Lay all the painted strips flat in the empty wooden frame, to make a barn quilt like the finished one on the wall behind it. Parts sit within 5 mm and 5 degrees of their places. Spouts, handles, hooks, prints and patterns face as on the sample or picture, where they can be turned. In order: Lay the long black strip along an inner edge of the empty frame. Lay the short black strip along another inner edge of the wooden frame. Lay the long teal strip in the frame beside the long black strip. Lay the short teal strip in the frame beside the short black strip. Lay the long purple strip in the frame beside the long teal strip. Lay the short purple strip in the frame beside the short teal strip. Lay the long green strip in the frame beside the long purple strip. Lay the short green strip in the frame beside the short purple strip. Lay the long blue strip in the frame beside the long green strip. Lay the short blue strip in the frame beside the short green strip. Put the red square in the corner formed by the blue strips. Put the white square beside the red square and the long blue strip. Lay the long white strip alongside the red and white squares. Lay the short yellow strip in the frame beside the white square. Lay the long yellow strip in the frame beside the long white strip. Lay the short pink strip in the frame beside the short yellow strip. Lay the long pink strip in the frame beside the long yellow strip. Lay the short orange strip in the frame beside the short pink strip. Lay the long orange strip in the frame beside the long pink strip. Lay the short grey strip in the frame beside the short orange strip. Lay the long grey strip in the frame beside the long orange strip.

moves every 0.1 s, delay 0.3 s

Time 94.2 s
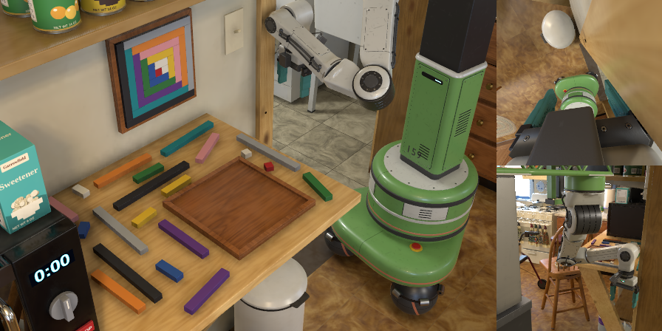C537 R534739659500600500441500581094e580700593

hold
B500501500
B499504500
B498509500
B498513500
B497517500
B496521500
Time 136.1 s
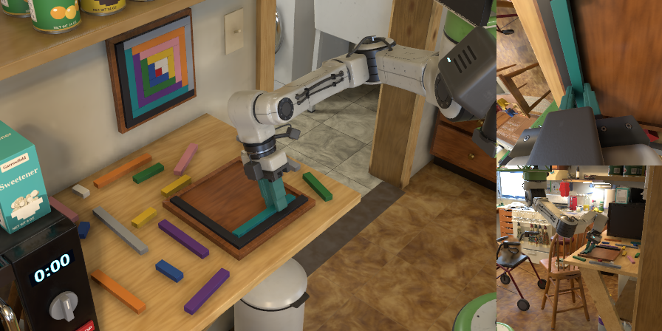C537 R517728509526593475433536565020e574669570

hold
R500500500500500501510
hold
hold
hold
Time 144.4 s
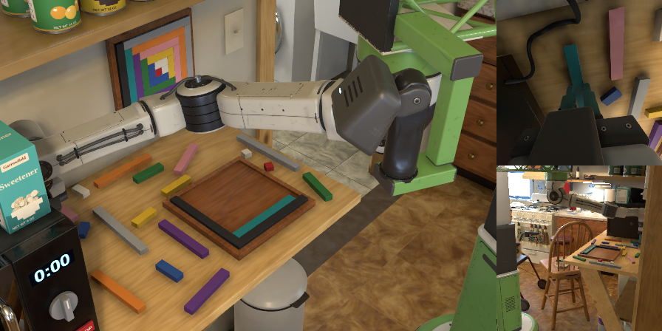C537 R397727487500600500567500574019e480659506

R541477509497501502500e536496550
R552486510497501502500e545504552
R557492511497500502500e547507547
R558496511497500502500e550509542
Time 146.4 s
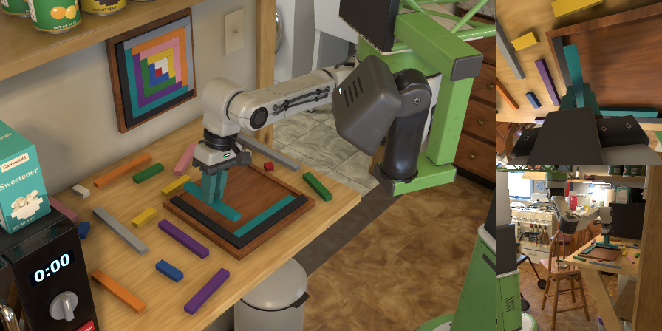C537 R482720506486598485568520571019e567669552

hold
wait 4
R497499499500501501500
R495501499
R497507498
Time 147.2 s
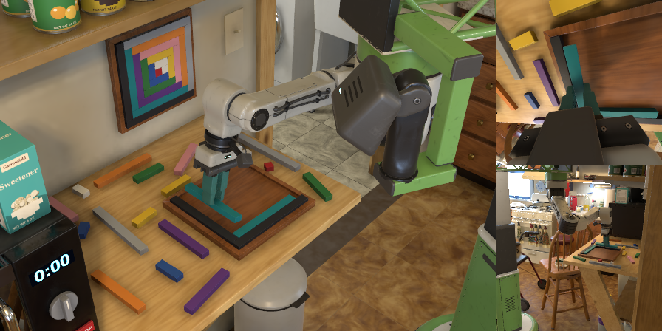C537 R482720506486598485568520571019e567670552

R499512498
R500513498
R500511498
R500507496
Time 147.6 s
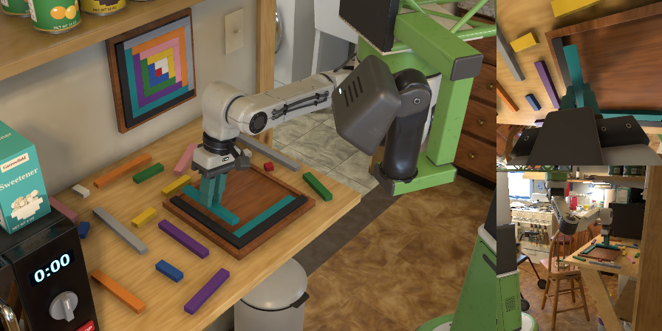C537 R481722505485598485568521570019e566671552

R499504495
R499502495
hold
R501500499
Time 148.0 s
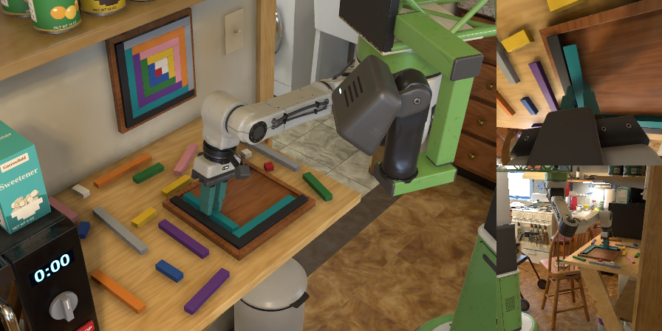C537 R481726504485598485568521570019e566674551

R501501500
R501501501
hold
hold
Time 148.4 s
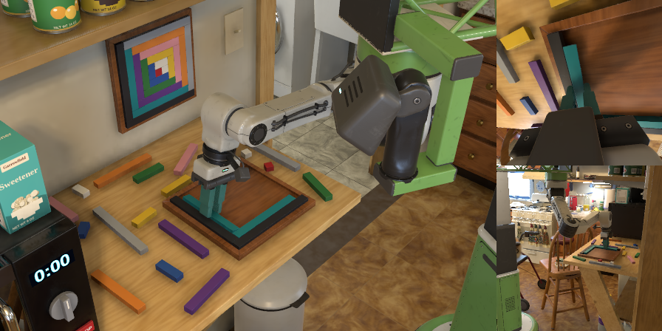C537 R481727503485598485568521570019e566675550

hold
R500500500500500500511
hold
hold
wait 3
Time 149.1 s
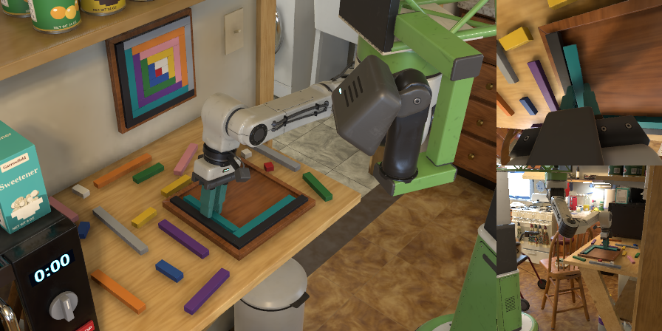C537 R481727503485598485568521570019e566675550

R500495499
R499487498501500499500
R493483492503500497500
R484485482506500494500e453485506
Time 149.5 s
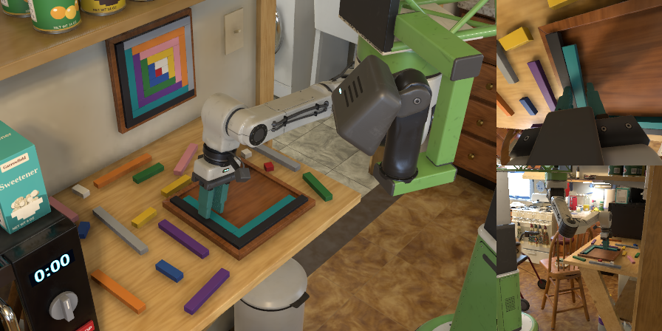C537 R481727503485598485568521570030e566675550

R478491474507499493500e438486501
R476497472508499492500
R479502475506499493500
R485505482505499495500
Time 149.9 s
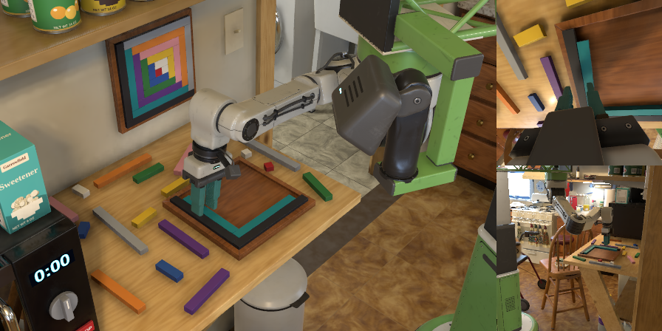C537 R475721497492599492569511571030e549669552

R492504490
R496503496
R499502499
R500501499500500500500
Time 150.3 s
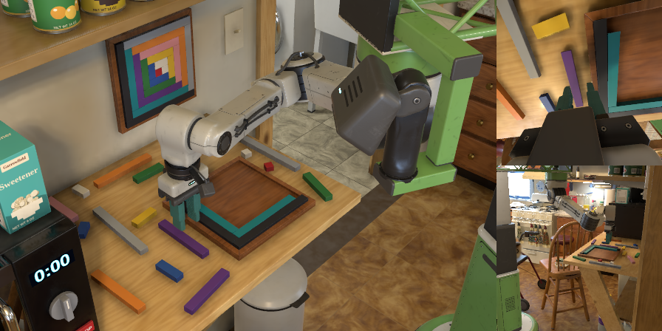C537 R469722489500600500569500573030e531668548

hold
R500500500
hold
hold
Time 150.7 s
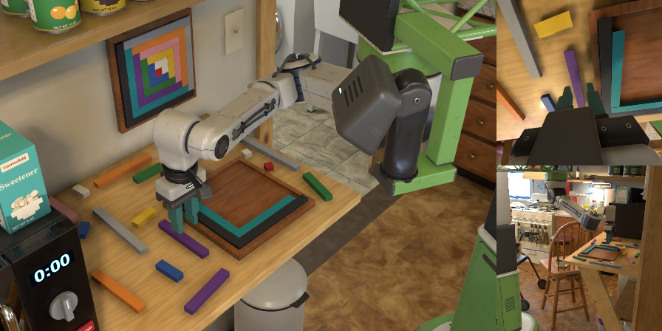C537 R468723488500600500569500573030e531668547

R499507498
R497514497
R497515497
R498512498
R499508499
R500505500
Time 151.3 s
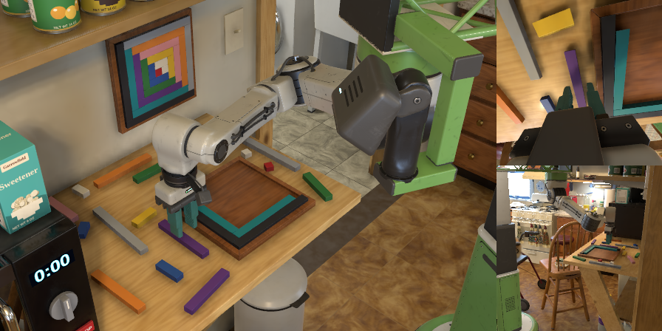C537 R467727487500600500569500573030e530671546

hold
hold
hold
R500500500500500500470
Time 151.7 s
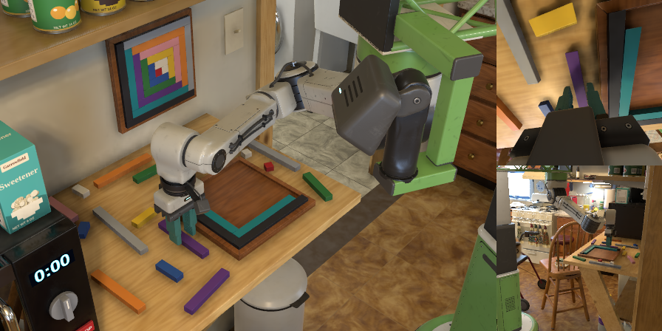C537 R467730487500600500569500573030e530672546

hold
hold
hold
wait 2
R500495500
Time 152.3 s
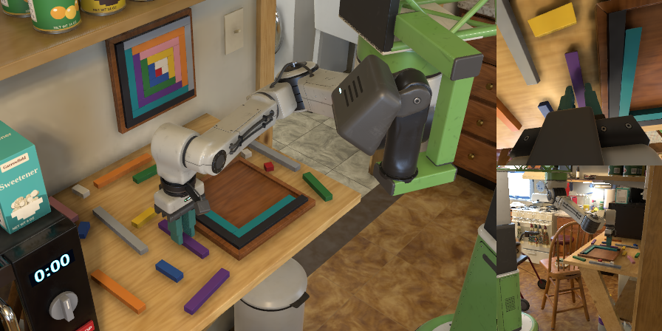C537 R467730487500600500569500573019e530673546

R500486500
R502480502500495500500e498485505
R505478505499487499500e502480508
R509480511497479498500e509479510
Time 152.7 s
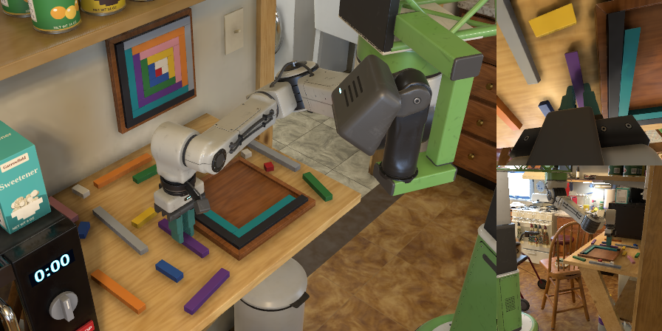C537 R467727487500600500569500573019e530671546

R515484518496472497500
R519488523496469498500
R520492525496468498500
R520496526496468498500
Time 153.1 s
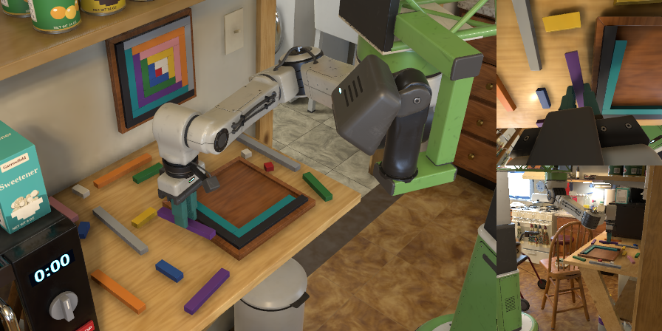C537 R470720490502600498551501586019e531665549

R520499526495468499500
R521500526495468499500
R521500526495468499500
R521500526494468500500e529489504
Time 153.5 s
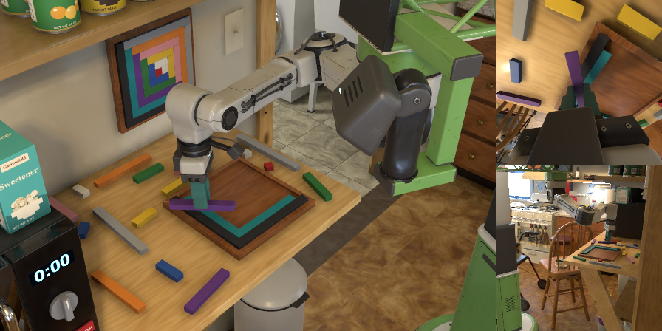C537 R478717501506600493507506600019e543659554

R521500527494468501500
R519501525494471501500
R516502520495475500500
R512503515496480500500
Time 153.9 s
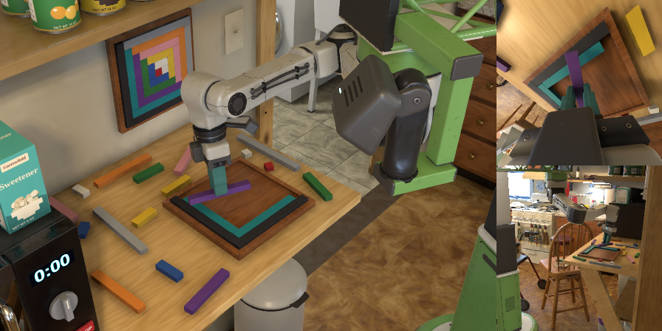C537 R487717512511599489461515591019e556655556

R508503511497486501500
R505503507498492500500
R503502503
R501502501500499500500
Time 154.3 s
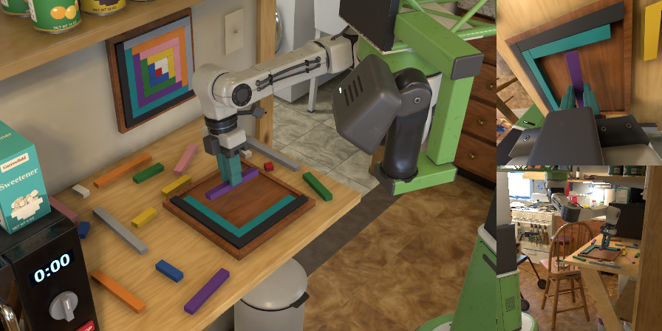C537 R493719520514598486434520572019e565653556

hold
hold
hold
B499503500
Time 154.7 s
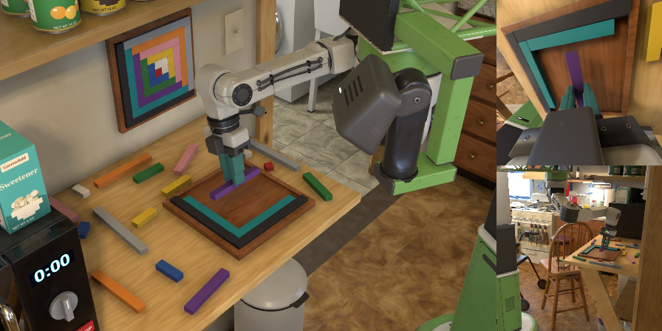C537 R494720522515598486430521568019e567654556

B495512500
B491523500
B488531500
B487533500
B488529500
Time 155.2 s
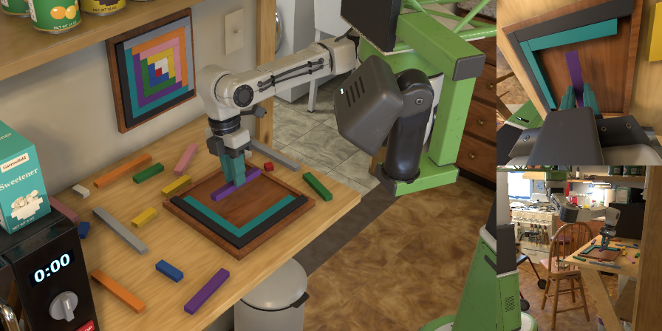C537 R496720519515598485430521568019e570654552

B492519501
B497508501
hold
hold
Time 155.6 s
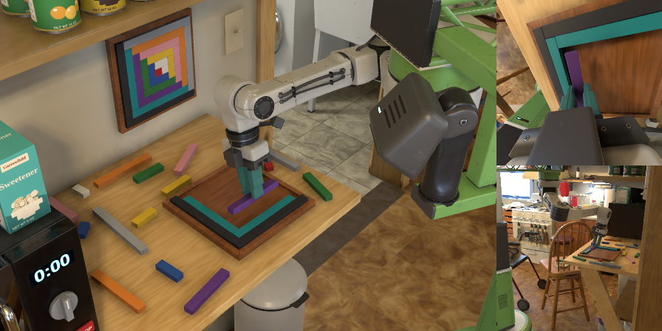C537 R505720509515598486430521568019e578654544

hold
hold
hold
hold
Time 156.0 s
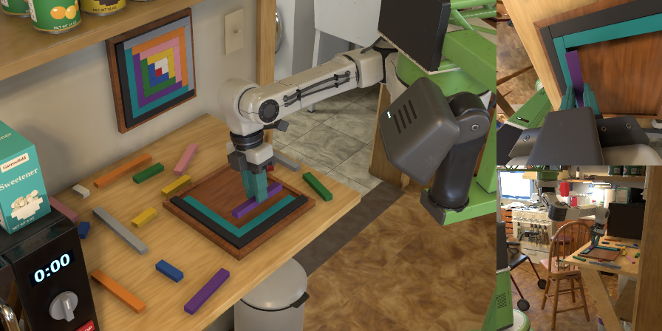C537 R506720507515598486430521568019e579654542

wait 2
R500508500
R500515500
R500516499
R500511498
R500507496
R501504495
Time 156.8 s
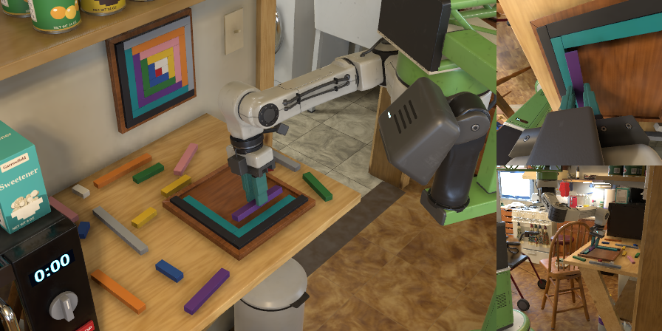C537 R506723507515598485430521568019e579656542

R501502495
hold
R500501500
R499501501
